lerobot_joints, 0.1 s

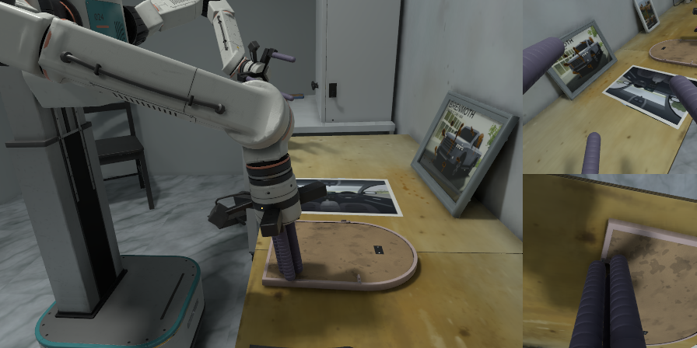R joints 94 69 63 81 73 69 -64, 631 -547 29, 15 -2 -99, -82 55 -14, 8. L joints 118 52 35 129 -64 41 132, 599 58 245, 67 -72 -14, -74 -67 -5, 116. Torso joints 713. Camera 650 -1023 376, -11 93 -36, 99 10 -5
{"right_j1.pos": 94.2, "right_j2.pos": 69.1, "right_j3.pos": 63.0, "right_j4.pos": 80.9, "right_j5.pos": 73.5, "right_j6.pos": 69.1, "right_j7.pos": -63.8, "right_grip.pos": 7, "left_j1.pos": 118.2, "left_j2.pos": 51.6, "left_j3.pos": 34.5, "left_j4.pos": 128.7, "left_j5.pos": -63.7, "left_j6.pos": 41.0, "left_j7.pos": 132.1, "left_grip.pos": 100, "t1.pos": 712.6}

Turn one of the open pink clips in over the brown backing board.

{"right_j1.pos": 95.5, "right_j2.pos": 74.9, "right_j3.pos": 61.1, "right_j4.pos": 88.4, "right_j5.pos": 70.2, "right_j6.pos": 69.5, "right_j7.pos": -61.8, "right_grip.pos": 0, "left_j1.pos": 118.3, "left_j2.pos": 51.4, "left_j3.pos": 34.5, "left_j4.pos": 128.7, "left_j5.pos": -63.4, "left_j6.pos": 41.0, "left_j7.pos": 132.0, "left_grip.pos": 100, "t1.pos": 712.1}
